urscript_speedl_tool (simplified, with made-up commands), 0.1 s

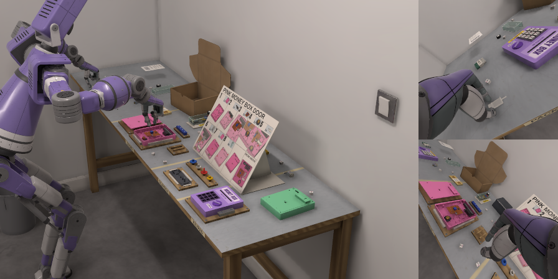R -230 949 2114, 0 100 0, 63 0 78, 6, tips 15 31 124, 15 62 125, 7 43 74, -10 40 66. L -629 1106 2955, 0 100 0, -87 0 -49, 7, tips 15 -31 125, 16 -63 125, 6 -43 74, -10 -40 66. Base. Camera 1122, 0 44 90, 100 0 0

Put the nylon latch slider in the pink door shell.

right: speedl(in_tool([0.000, 0.000, 0.000, 0.00, 0.00, 0.00]), a=5)
right: rq_move(239)
right: set_thumb([0.000, 0.000, 0.000])
right: set_index([0.000, 0.000, 0.000])
right: set_middle([0.000, 0.000, 0.000])
right: set_ring([0.000, 0.000, 0.000])
left: speedl(in_tool([0.000, -0.002, -0.022, 0.00, 0.00, 0.00]), a=5)
left: rq_move(236)
left: set_thumb([0.000, 0.000, 0.000])
left: set_index([0.000, 0.000, 0.000])
left: set_middle([0.000, 0.000, 0.000])
left: set_ring([0.000, 0.000, 0.000])
set_base([0.000, 0.000, 0.00])
